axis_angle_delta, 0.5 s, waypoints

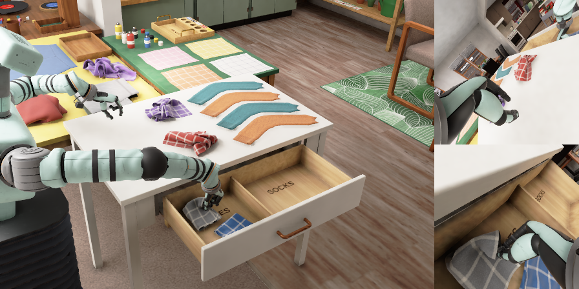R 647 -240 744, -35 13 -93, 94 5 -34, 0, tips 11 32 105, 14 44 106, 6 38 53. L 492 178 962, 25 -6 -97, -93 25 -26, 12, tips 13 -22 104, 13 -57 105, 5 -36 62. Base. Camera -34 -1321 1853, 46 70 -55, 84 -54 2

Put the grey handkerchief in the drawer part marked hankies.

right position: 1.2 0.0 -1.5; rotation: 0.77 0.64 0.03 0.3; thumb: 0.3 1.8 -0.7; index: 0.4 -1.9 -0.8; middle: 0.0 0.0 0.0
left position: 0.0 0.0 0.0; rotation: -0.72 -0.70 -0.03 0.1; gripper: 1.2; thumb: 0.0 0.0 0.0; index: 0.0 0.0 0.0; middle: 0.0 0.0 0.0
base: 0.0 0.0 0.0
